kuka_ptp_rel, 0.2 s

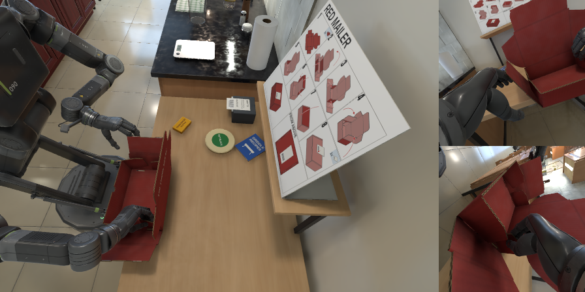R joints 17 44 -2 82 89 -73 -107, 489 -373 856, 53 6 -85, 2 100 8, 0, tips 16 42 123, 19 54 125, 3 53 125, -12 52 120, -28 52 109. L joints 42 15 -91 119 -26 -92 99, 365 -79 898, 47 -30 -83, -88 -7 -47, 77, tips 15 -1 124, 21 -93 126, 4 -93 126, -12 -93 122, -28 -94 107. Torso joints 333. Base. Camera 686 -585 1647, 6 56 -82, 100 1 7

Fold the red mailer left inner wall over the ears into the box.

R: PTP_REL {A1 -0.01, A2 0.00, A3 0.00, A4 0.05, A5 -0.01, A6 0.01, A7 0.04}
R: SET_thumb({thumb_x -2.0, thumb_y -8.4, thumb_z 4.9})
R: SET_index({index_x 0.3, index_y 3.4, index_z 2.3})
R: SET_middle({middle_x 0.3, middle_y 2.6, middle_z 1.4})
R: SET_ring({ring_x -0.3, ring_y 1.0, ring_z -0.5})
L: PTP_REL {A1 -2.65, A2 -7.05, A3 -0.85, A4 -7.47, A5 -7.20, A6 -4.60, A7 4.54}
L: GRIP(77.3)
